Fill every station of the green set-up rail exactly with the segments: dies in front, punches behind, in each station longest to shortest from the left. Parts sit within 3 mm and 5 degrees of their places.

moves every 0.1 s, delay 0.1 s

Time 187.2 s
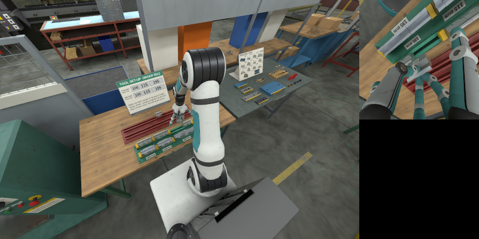C552 R500679394501600501454499589005t500489645i594469643m506509646r494509646l404469642e515543325

hold
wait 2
R501498499
Rt499528478r515476479
R501498500
hold
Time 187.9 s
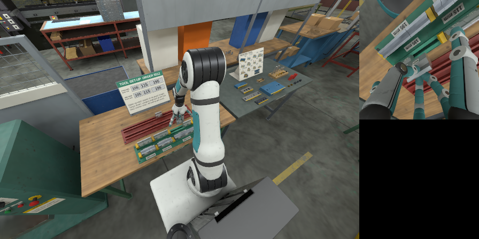C552 R500679393500600500454500589005t500489645i594469643m506509646r494509646l404469642e515542325

hold
hold
R500507499
R500517500501500501500
R501522500
R502521500
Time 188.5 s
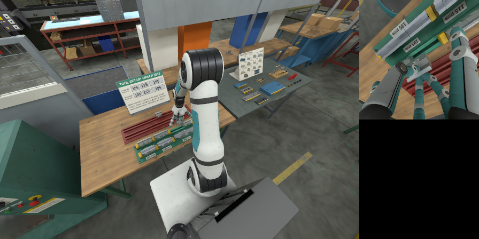C552 R499684394500600501454499589005t500489645i594469643m506509646r494509646l404469642e514544328

R502521499
R501520499
R501516499
R501512500
R502509500
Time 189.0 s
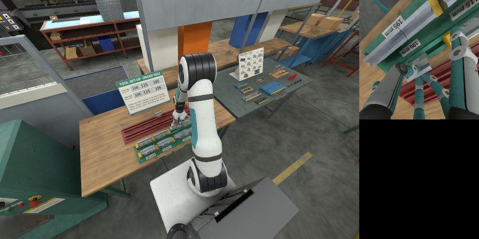C552 R500696394500600501454499589005t500489645i594469643m506509646r494509646l404469642e513550335

R502507499
R502504499
R501502500
hold
R501499499
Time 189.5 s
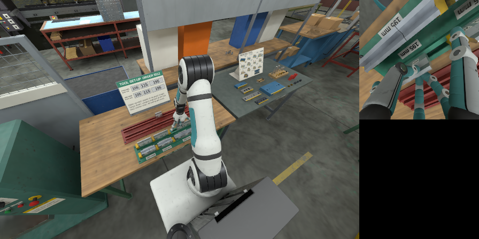C552 R500701394500600501454499589005t500489645i594469643m506509646r494509646l404469642e512553338

hold
R501498499
R501500499t499522484m489481485r511481485
Rt500508496m496493496r504493496
R501501499t500499500m500501500r500501500
hold
Rt500500499m500500499r500501499
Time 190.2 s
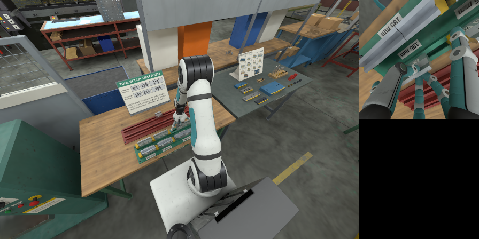C552 R500701394500600501454499589007t500488646i594469643m507509646r494509646l404469642e512553338

Rt500500499m500500499r500500499
Rt500498499m501501499r499501499
R501498499r499501500
R500489500m501501500
R498479501i502499499m501501500r499501500l498499499
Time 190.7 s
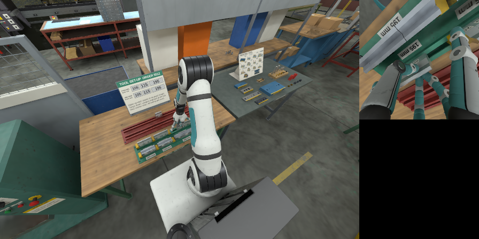C552 R500701394500600501454499589012t500485645i594469643m508511645r492511646l404469642e512553338

R489473507t500500501i506498496m501501501l495498496
R478473514i509497494m501501501r499502501l492498494
R466482522t500499501i509497494m501501501r499502501
R458493527i509497493r499501501l487496489
R456499529i506498495m501501500
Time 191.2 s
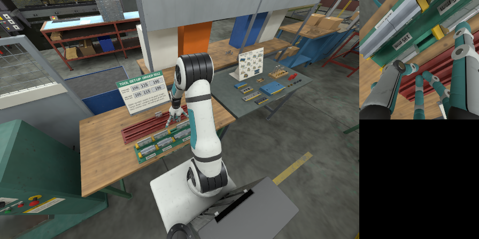C552 R491689401500600501454499589015t500485646i603467638m509513646r491513646l400468640e509551335

R456500529l490496491
R456499528500500500500t500499500i504499496r499500500l494498495
R456499528l494498495
R459501526i504499496
R463502524500499501500l496499496
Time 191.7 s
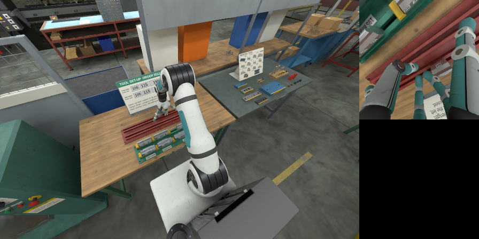C552 R467689417501600500454500589017t500483646i606466635m510514646r490513647l391464633e498563343

R470502520
R478502514
R490501507l497499497
hold
hold
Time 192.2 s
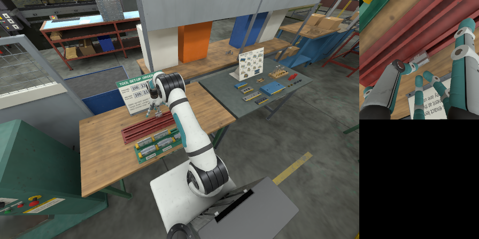C552 R452691426500600500453500588018t500483646i606466636m510514646r490513647l390464632e491575348

R501499499
R501501500
R501509500
R501517500
R501518499
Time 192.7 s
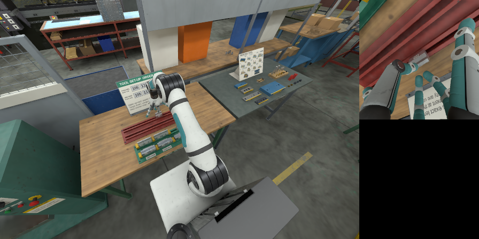C552 R452693426500600500453500588018t500483646i606466636m510514646r490513647l389464631e491575349

R501514499t500501500i507497493m499499500r501498500l499499498
R501510499t500504500m497496500r503496500
R501506500i507498494
Rt500504500m497496500r504495499l497499497
R502500499t500504500m497496500r504495499
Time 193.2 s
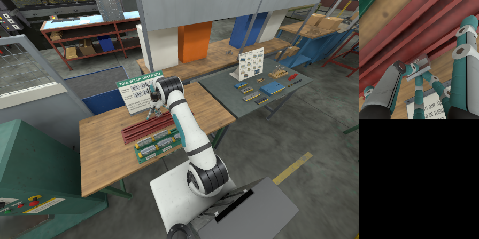C552 R452700426500600500453500588012t500486646i609464633m508511647r492511647l391464633e490580350

Rt500505497i502499498m497496497r504495497
Rt500517489i498500502m490487489r510486489l499500499
R501500499t500527479i494502505m484479480r515478480l502501502
Rt500529477i493502506m484477479r516476478l505502504
Ri494502505l505502504
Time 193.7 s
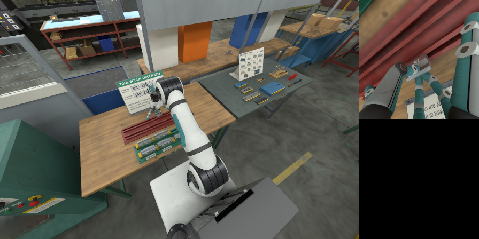C552 R452701426500600500453500588006t500489645i610464632m506509646r494509646l392465634e490580350

Ri494502505l505502504
Ri494502505l506502504
Ri494502504
R501497499i497501502
R501491499l504501502
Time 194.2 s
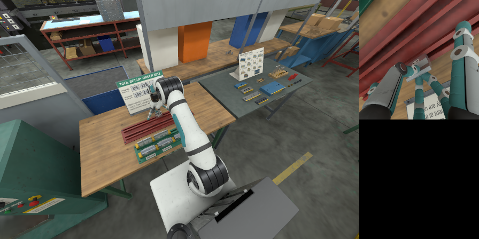C552 R452701426500600501453500588005t500489645i601467639m506509646r494509646l401468640e490580350

R501483499i497501502l505502503
R502471499
R503460496l504501502
R507456490
R513458481
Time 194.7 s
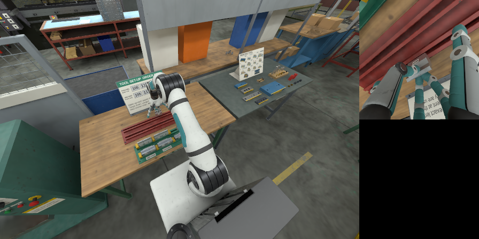C553 R453690425500600501453499588005t500489645i597468642m506509646r494509646l407470643e491573347

R521471471l503501501
R528484464
R532493461
R534496462
R535498463
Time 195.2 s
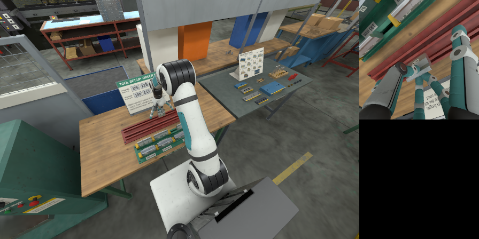C552 R464678410500600501453499588005t500489645i596469642m506509646r494509646l411471645e499554335

R535498464
R534498467
R531499470
R526500476
R519500482
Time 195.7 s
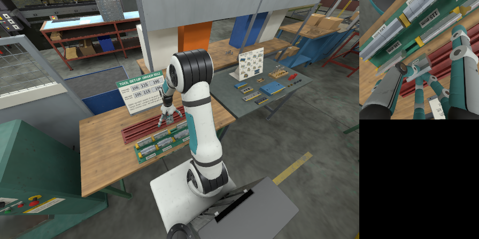C552 R481679391500600501453499588005t500489645i596469642m506509646r494509646l411471645e508543324

R510499491
R504498497
hold
hold
R501507500m485477480r515475478
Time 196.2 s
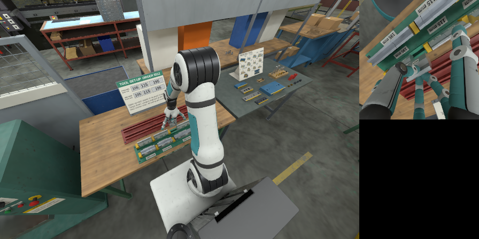C552 R486679386500600500453500588005t500489645i596469642m506509646r494509646l411471645e510541321

R501517500
R501521500
R500519500
R501515500
R502511500
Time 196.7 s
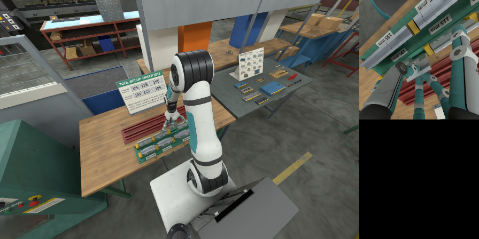C552 R486689387500600500453500588005t500489645i596469642m506509646r494508646l411471645e508546327

R502509500
R502509500
R501510499
R501510499
R501509499
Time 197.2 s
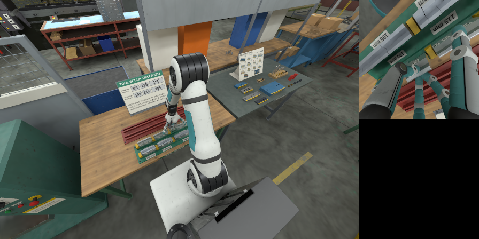C552 R487696387500600500453500588005t500489645i596469642m506509646r494508646l411471645e506549332

R501508499
R501505499
R501503499
hold
hold
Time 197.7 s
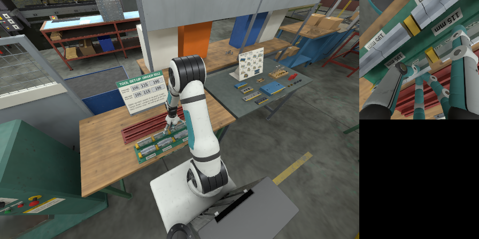C552 R487701387500600500453500588005t500489645i596469642m506508646r494508646l411471645e505552335

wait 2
R501500499t500522484m489482486r511480485
R501501499t500508496m496494496r504493496
Rt500499500m500501500r500501500
hold
Rt500500499m500500499r500500499
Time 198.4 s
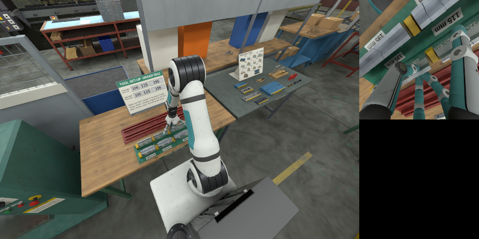C552 R487701387500600501453499588009t500487646i596469642m507510646r493510647l411471645e505552335

Rt500500499m500500499r500500499
Rt500498499m501501499r499502499
Rm501501500
R501495499m501501500r499501500
R501487499t500499501i505498496m501501501r498502501l492498496
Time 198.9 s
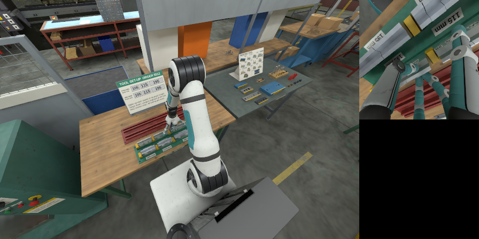C552 R487701387500600500453500588013t500485645i596469642m508511646r492512646l411471645e505552335

R501477498t500496501i509497494m503504501r496505501l488496493
R500468496t500492501i510497493m505507500r494507500l487496492
R500461492t500489501i510497492m507509500r493509500l487496491
R500457488t500488500m508510500r493510500l490497493
R500457482t500488501m508511501r493510501l492497494
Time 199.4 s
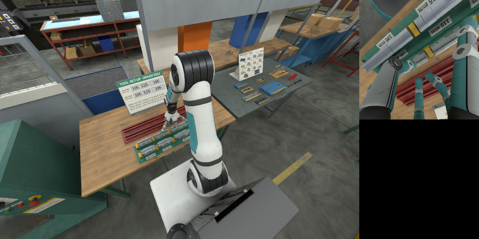C552 R486685385500600501453499588032t500475646i608465634m514519646r486519646l395466635e508544326

R499459477t500489500i504499497m507510500r493510500l494498495
R498463472t500489500i506498494m507510500r493510500
R498467468t500489500i504499496m507510500r493510500
R498472465t500489500i503499497m507510500r493509500
R498477464t500489500m507510500r493509500
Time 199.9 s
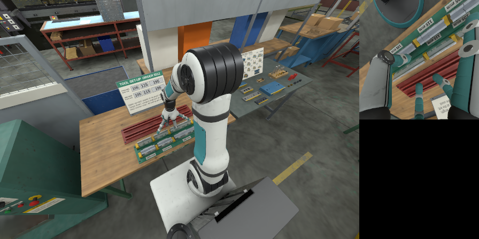C552 R485665370500600501453499588069t500457647i612464630m525534646r475534647l388463629e514533304

R499483467t500489500m507509500r493509500
R499489474t500489500m507509500r493510500
R500494484t500489500m507510500r493510500
R501497494t500489500m507510500r493510500
R501499499t500489500m507510500r493509500
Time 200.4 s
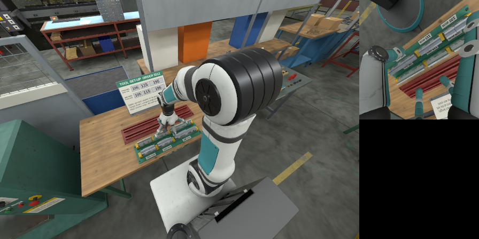C552 R484658357500600501453499588104t500439647i613463629m535548646r465548647l387463629e520530289

Rt500489500m507509500r493509500
Rt500489500m507509500r493509500
Rt500489500m507509500r493509500
Rt500488500m506509500r494509500
Rt500489500m506509500r494509500
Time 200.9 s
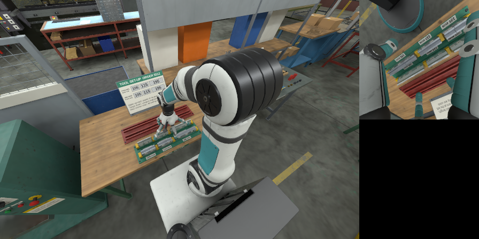C552 R484658357500600500453500588140t500421647i613463629m546563647r454562647l387463629e520530288

Rt500491500m506509500r494509500
hold
hold
hold
hold
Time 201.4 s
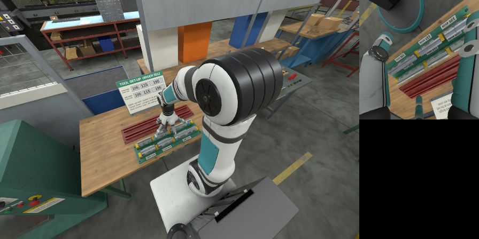C552 R484658357500600500453500588158t500410647i613463629m553573647r447573647l387463629e520530288

hold
hold
hold
hold
hold
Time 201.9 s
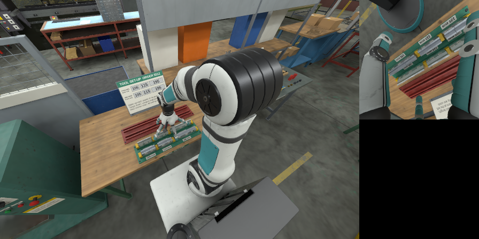C552 R484658357500600500453500588158t500410647i613463629m553573647r447573647l387463629e520530288

hold
hold
hold
hold
hold
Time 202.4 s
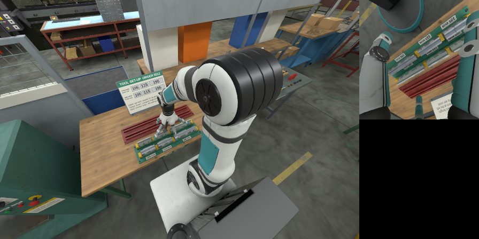C552 R484658357500600500453500588158t500410647i613463629m553573647r447573647l387463629e520530288

done
